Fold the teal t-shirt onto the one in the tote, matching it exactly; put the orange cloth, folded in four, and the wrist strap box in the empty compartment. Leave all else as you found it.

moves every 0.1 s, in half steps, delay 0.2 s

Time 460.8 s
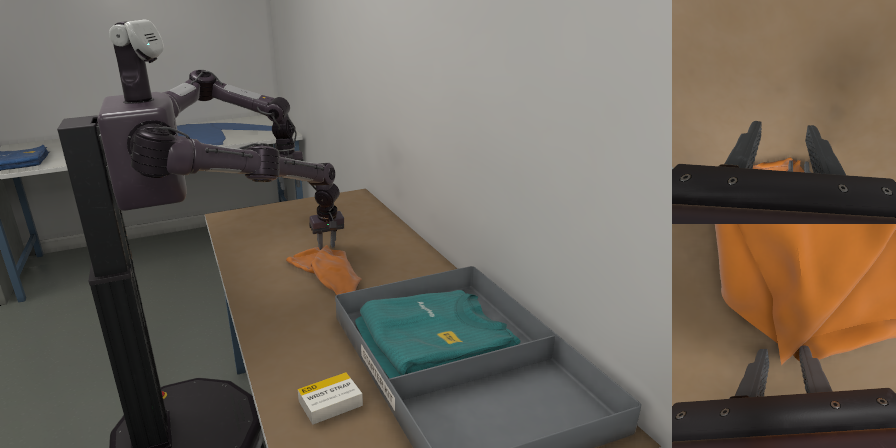C524 R480714678493597521405500469034e440614610 L448675728505599484595500531049e374579744

R495496494
hold
hold
R494498495500500500492
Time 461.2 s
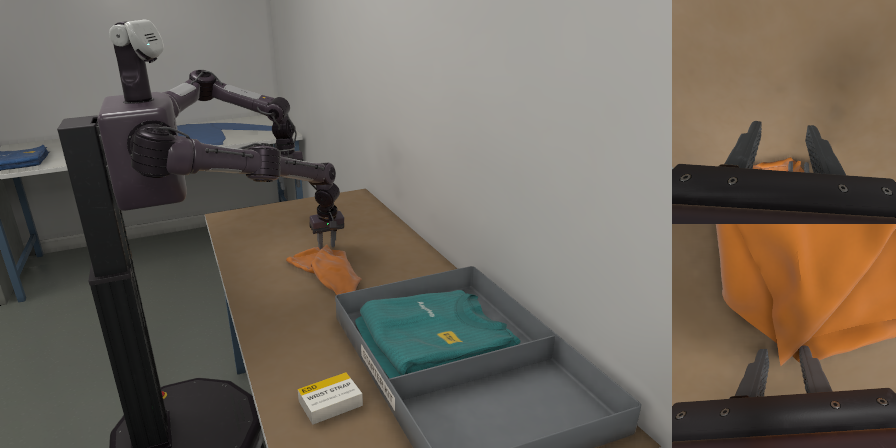C524 R480713678493597521405500469034e441614609 L448675728505599484595500531049e374579744

hold
hold
hold
hold
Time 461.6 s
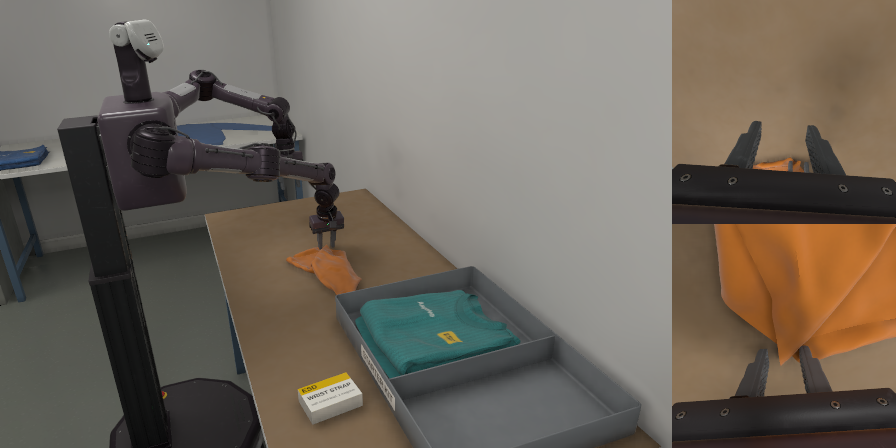C524 R480713678493597521405500469032e441614609 L448675728505599484595500531049e374579744

hold
R496496495500500500494
hold
hold
R495498494500500500490
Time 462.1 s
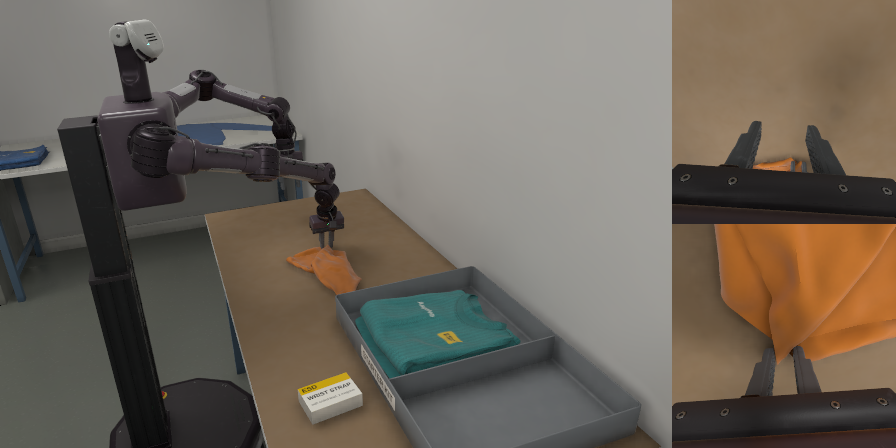C524 R480713678493597521405500469020e441614610 L448675728505599484595500531049e374579744

R495498494500500500490
hold
hold
R497496492500500500497
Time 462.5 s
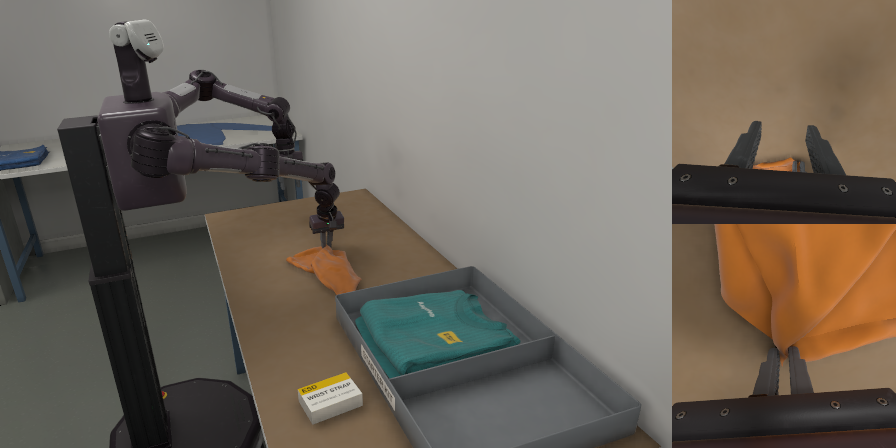C524 R480714678493598521405500468010e440614610 L448675728505599484595500531049e374579744

hold
hold
R495496494502500499495
R494496495502500499495
R495498494
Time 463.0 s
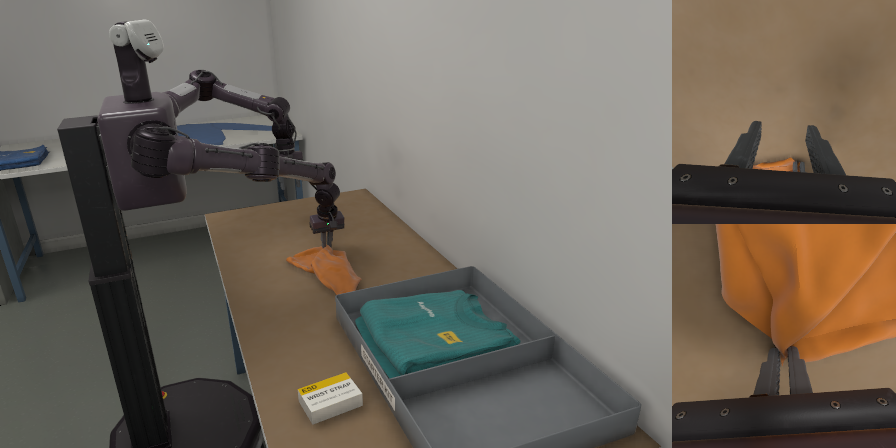C524 R480713678493598521405500468009e440614611 L448675728505599484595500531049e374579744

hold
hold
hold
hold
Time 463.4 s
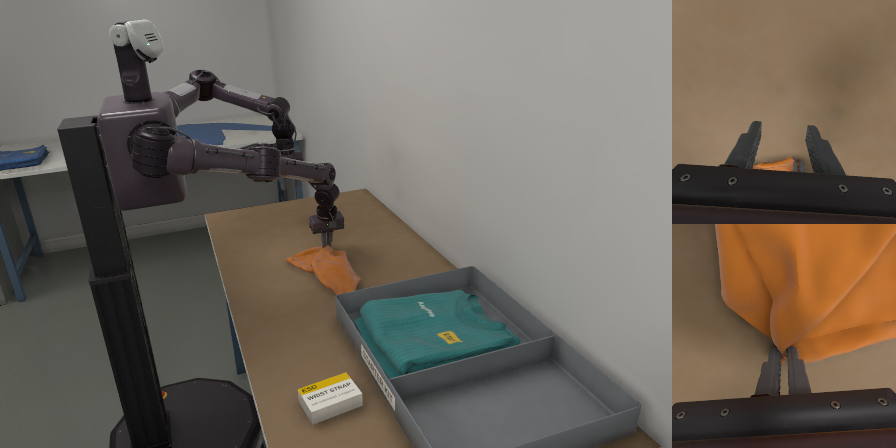C524 R480713678493597521405500468007e441614609 L448675728505599484595500531049e374579744

hold
hold
R496496495
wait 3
R495492494
R495486494
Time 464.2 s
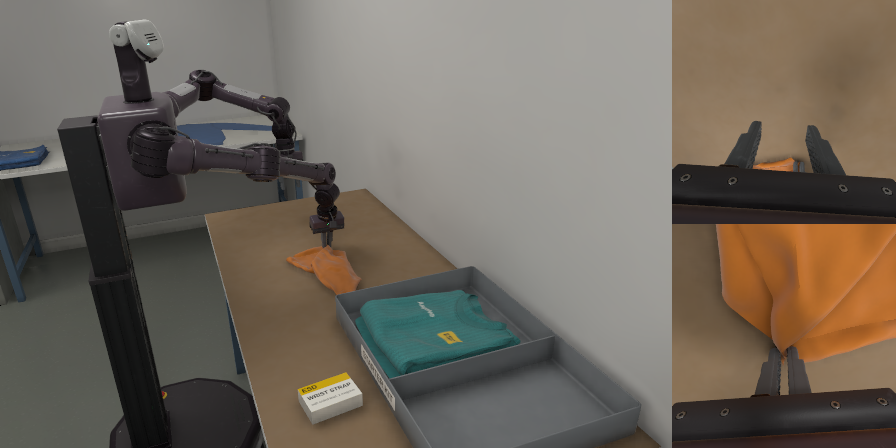C524 R480713678493597521405500468007e441614609 L448675728505599484595500531049e374579744

R495478494498502501500
R494474492
R494468492
R495462491502500499500
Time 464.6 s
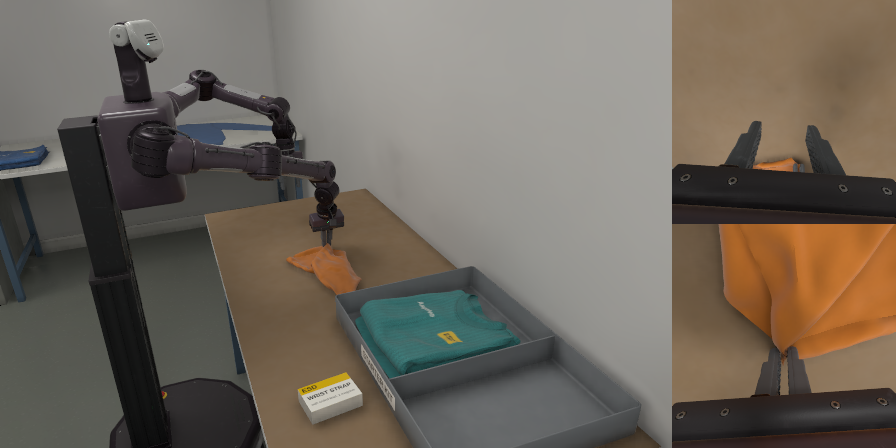C524 R480711678493598521405500469007e442612608 L448675728505599484595500531049e374579744

R497460490503500498500
R499462488502502496500
R497462490
R495462491500500497500
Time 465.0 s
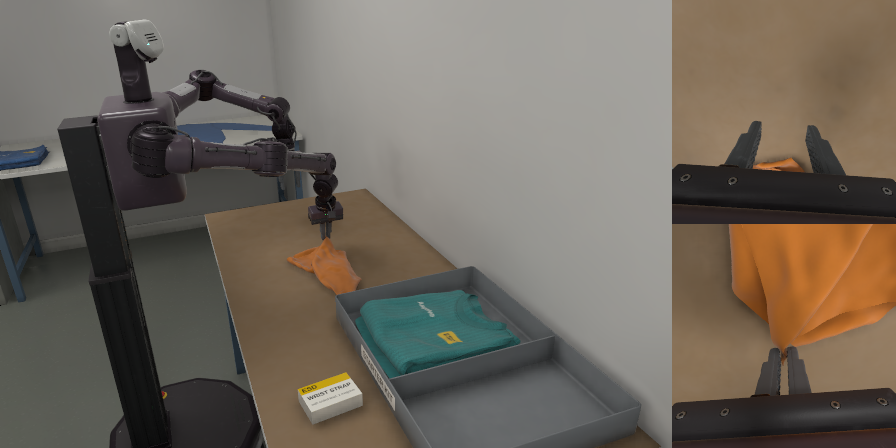C524 R480703677494597522405501469008e448608602 L448675728505599484595500531049e374579744

R497468490500500497500
R497472490
R498478491502500499500
R498486494
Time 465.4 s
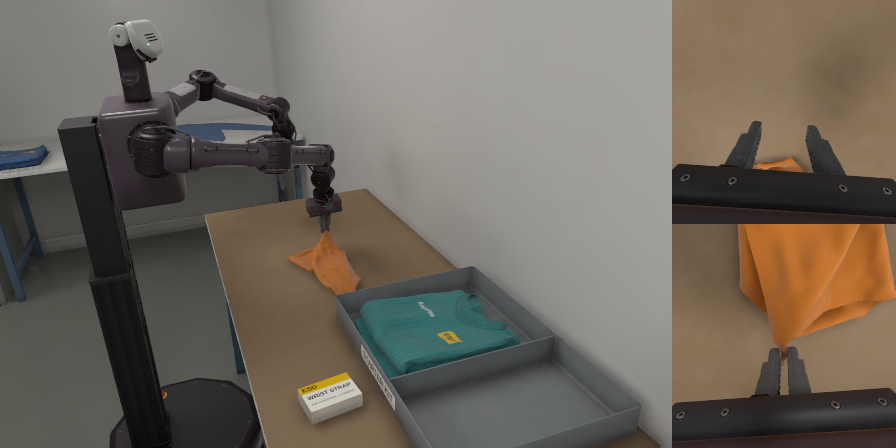C524 R480696676497597522405504470008e451604596 L448675728505599484595500531049e374579744

R498492494
R498496497
hold
hold
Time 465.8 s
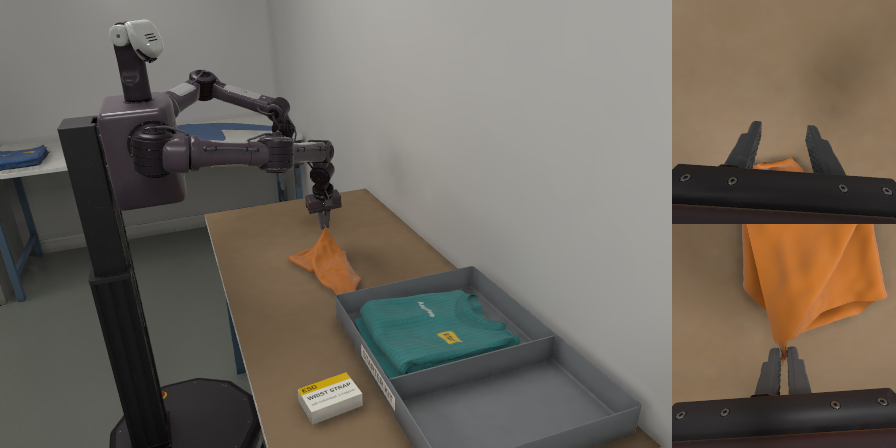C524 R479693675497597523405505470008e452602593 L448675728505599484595500531049e374579744

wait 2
R499498498
hold
R499500498
hold
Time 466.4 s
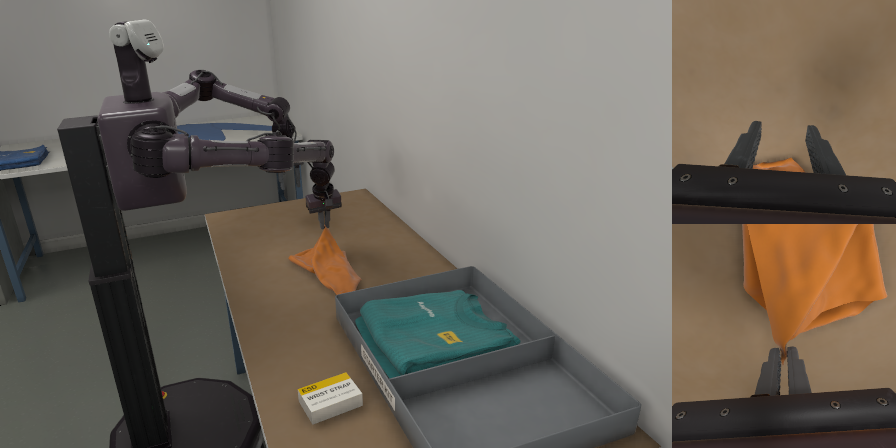C524 R480693675497597523405505470008e452602594 L448675728505599484595500531049e374579744

hold
hold
R498490491 L499498493
R499484486e503486490 L500498490
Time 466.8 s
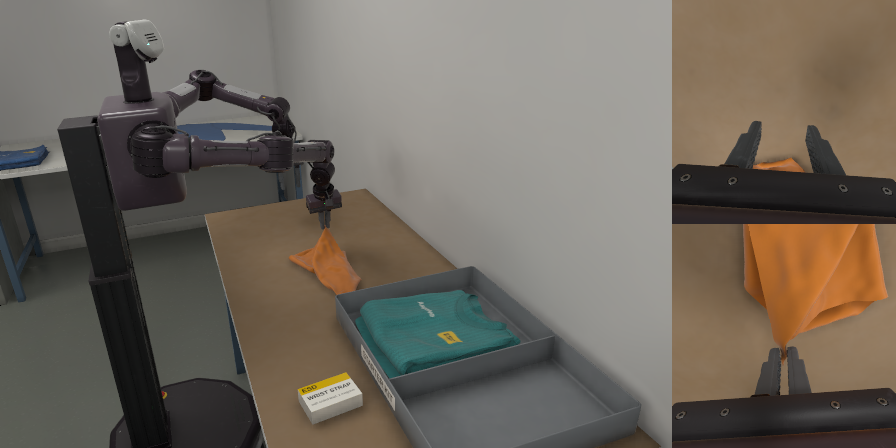C524 R480693675497597523405505470008e452603594 L448675728505599484595500531049e374579744

R500476480500502497500 L502498486
R500472474 L504498482
R500464467 L504500476501498502500
R501460462499500498500 L505502474
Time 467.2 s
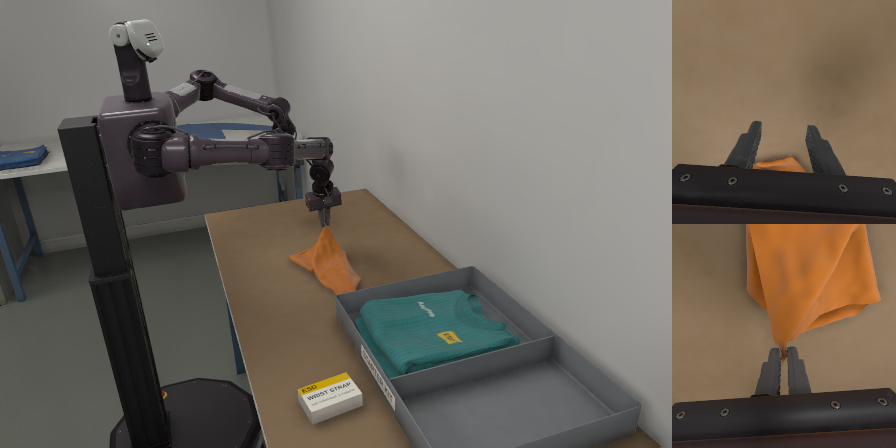C524 R480689672499597523405506470008e454600591 L449675726506599484595500531049e375579744

R502460460 L506502472503500500500
R501462462500500497500 L506500472
R499464460 L507500469503500500500
R501464459500502497500 L508502468
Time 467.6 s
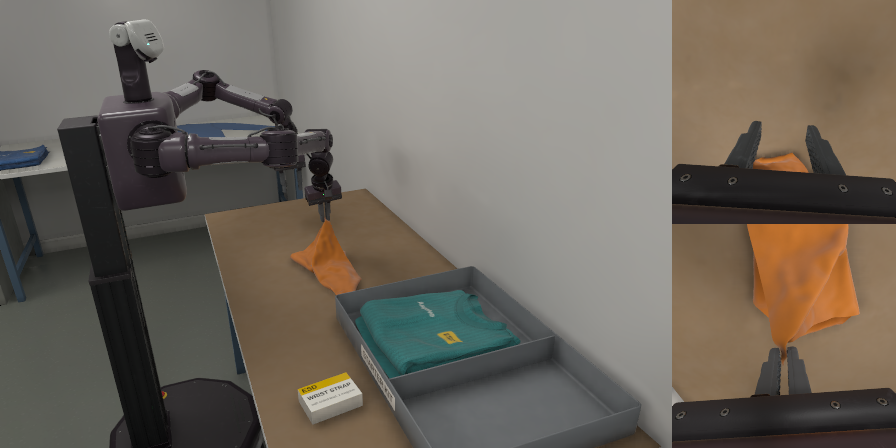C524 R481681665500597523405507471008e456596582 L450676721505599485595500531049e378580743

R501466456499502498500 L510502467503500500500
R501468456497500500500 L507502467503500500500
R501468456497500500500 L507502464504500502500
R500470454496500498500 L510502464
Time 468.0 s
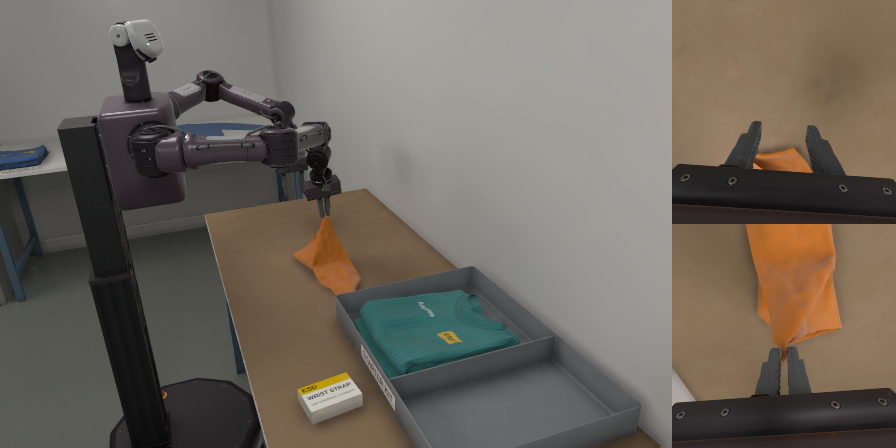C524 R481673656502597522405509471008e457592572 L453677714504599487595500531049e382580741

R502470453e498476468 L512502463503500500500e534498479
R502470453497500500500e495468468 L511504461504500502500e536498477
R503470452496500498500e494466469 L509504460504500502500e536502477
R502474450e493472468 L511504459503500500500e534502476
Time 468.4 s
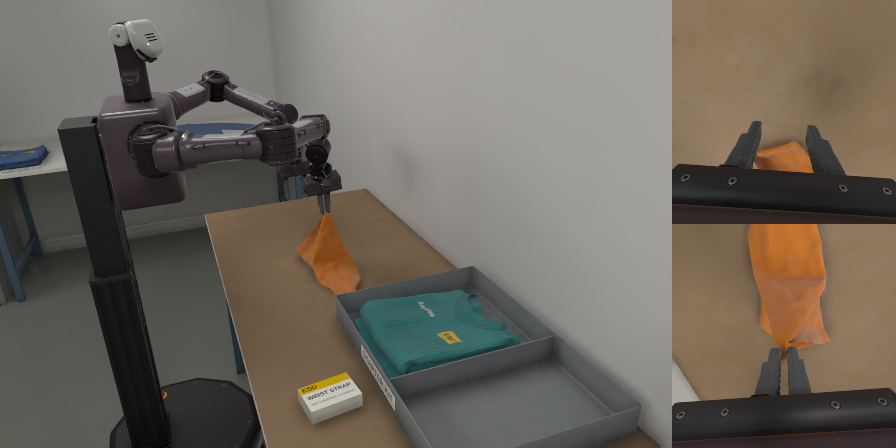C524 R482667646503598520405509471008e457588564 L455678707503599490595500531049e387580738

R502474450499500498500e491472466 L511504459504500499500
R501476449497500500500e490470467 L511504459
R500478454497500500500e490476475 L509504460503500500500
R499484463497500500500 L509504465504500502500
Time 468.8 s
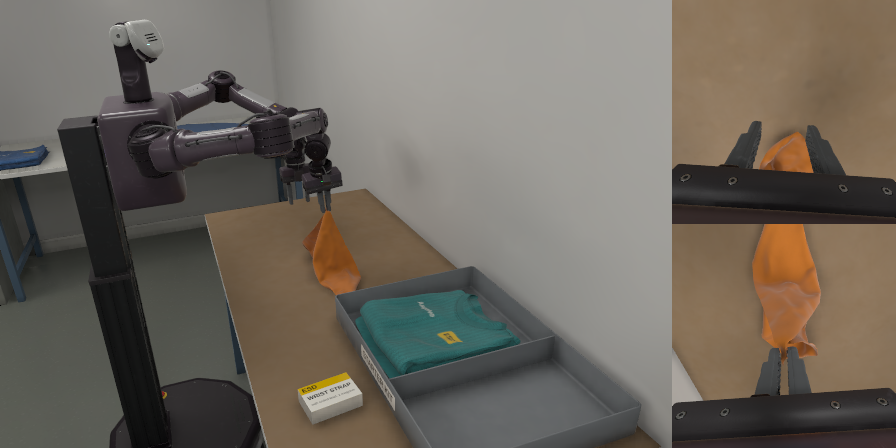C524 R483661635505598518405510471008e456581555 L458679698503600493595500531049e394580733

R499488473 L506502475
R500490480499502498500 L505502484
L501500492
R498498497
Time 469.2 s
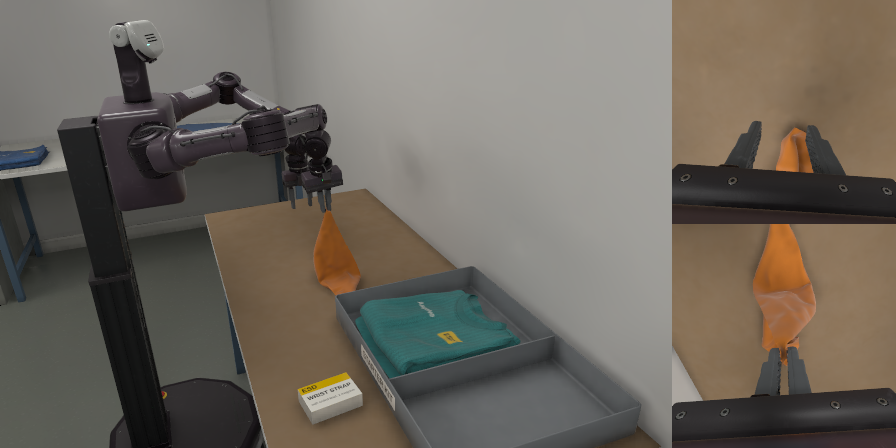C524 R483658628505598517405510471008e453577549 L460680691502600495595500531049e399580728

hold
hold
hold
hold
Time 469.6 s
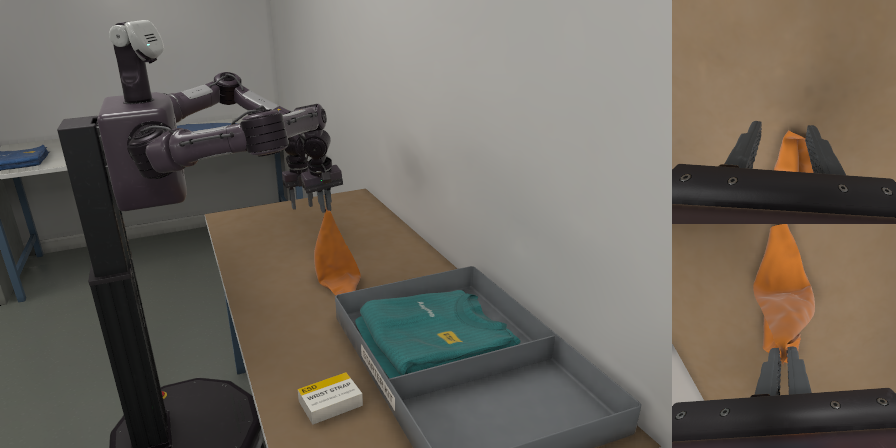C524 R483658627506598517405510471008e453577547 L461680690502600495595500531049e400581728

R497498502
L497500500
hold
hold
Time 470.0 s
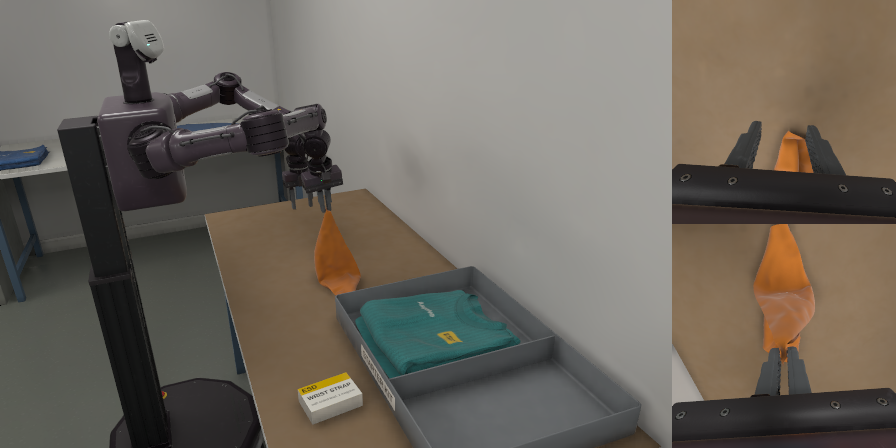C524 R483658627506598517405510471008e453577548 L461680690502600495595500531049e400581728

L497498500
hold
L499500496500498500500
L504504489
L508508481503496500503
L512512473503492500500
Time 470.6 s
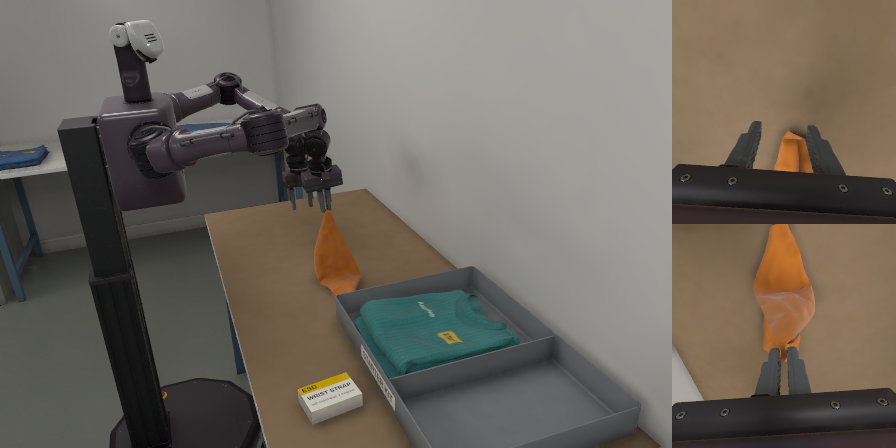C524 R483658627506598517405510471008e453577548 L461680690502600494595500532049e400581728

L514518466501490502500
L518524461503490500500
L519526460503488500500
L517528464503488500500
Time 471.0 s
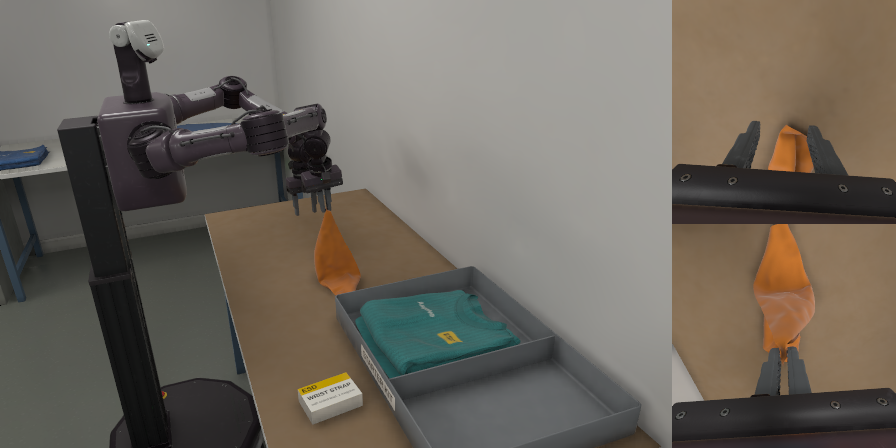C524 R483658627506598517405510471008e453577548 L464684683501600496593501538052e405583723

L515530468503488500500
L513534472502488499500
L512534476502488499503
L510534480503488500500
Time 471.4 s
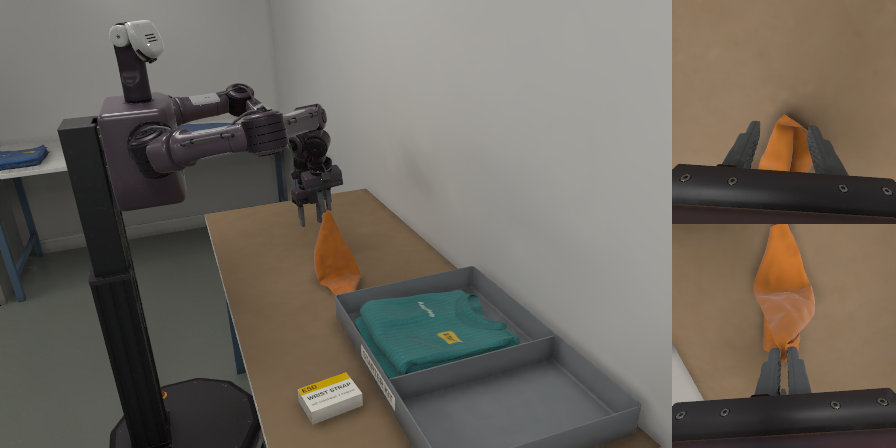C524 R483658627506598517405510471008e453577548 L469691676501600498589500546052e411589715

L508536484503490500504
L506538488501492502500e517526464
L505540491500494500500e511522469
L504542492
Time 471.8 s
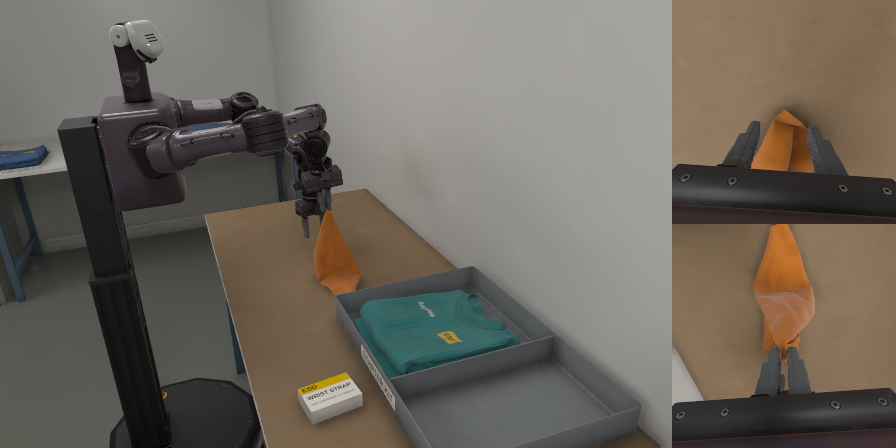C524 R483658627506598517405510471008e453577548 L471699671500600500585500553056e415595708

L502542493
L500538497
L500530500
L500522500
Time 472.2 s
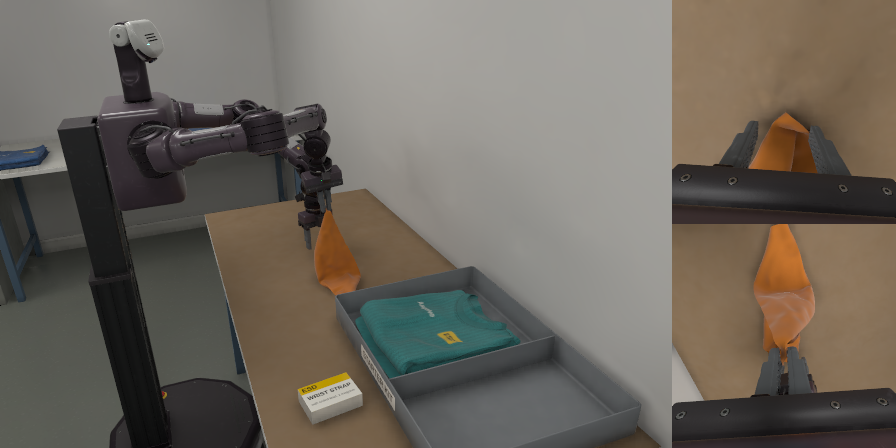C524 R483658627506598517405510471008e453577548 L473709669500600500584500555056e417600702

L497514500
hold
hold
hold
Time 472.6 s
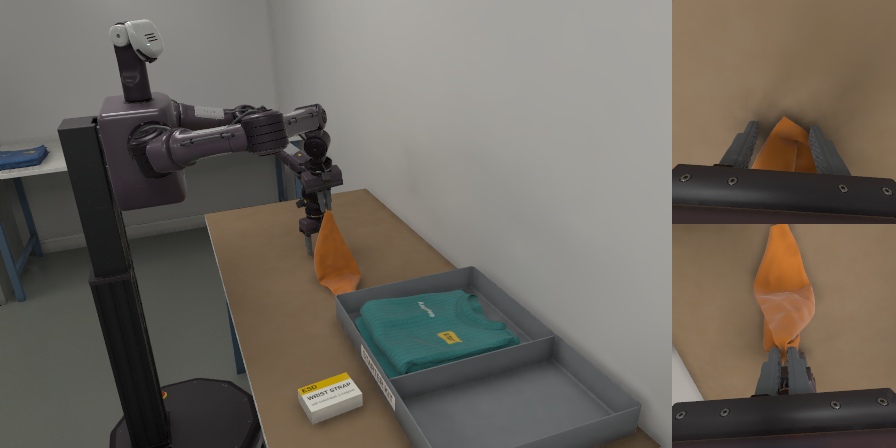C524 R483658627506598517405510471008e453577548 L473714669500600500584500555056e417604700

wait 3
L497500500
hold
L496500501
L497500502
hold
L497500500
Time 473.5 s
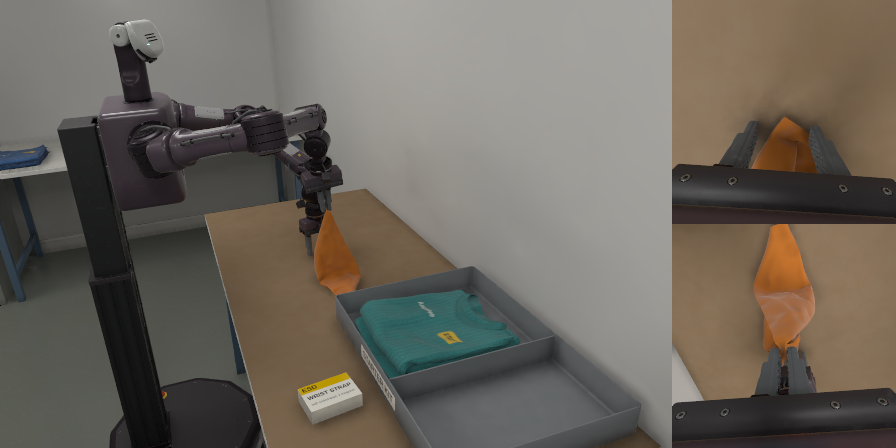C524 R483658627506598517405510471008e453577548 L473714669500600500584500555056e417604700

L497500500
hold
L496500501500500500492
hold
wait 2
